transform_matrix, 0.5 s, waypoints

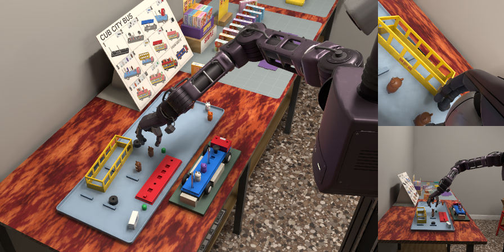R 545 -286 65, 0 0 -100, 98 -20 0, 30, tips 13 18 105, 20 61 106, 5 60 105, -8 34 55, -18 33 50. Base. Camera 332 675 987, 7 -75 -66, -100 -10 0
matrix: 0.196 0.981 0.002 0.545 0.981 -0.196 -0.002 -0.286 -0.001 0.002 -1.000 0.065; gripper: 0.030; thumb: 0.013 0.018 0.105; index: 0.020 0.061 0.106; middle: 0.005 0.060 0.105; ring: -0.008 0.034 0.055; little: -0.018 0.033 0.050
base: 0.000 0.000 0.000

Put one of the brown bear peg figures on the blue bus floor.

matrix: 0.238 0.971 0.002 0.544 0.971 -0.238 -0.001 -0.287 0.000 0.002 -1.000 0.024; gripper: 0.031; thumb: 0.012 0.018 0.105; middle: 0.005 0.061 0.105; ring: -0.009 0.035 0.055; little: -0.017 0.033 0.050
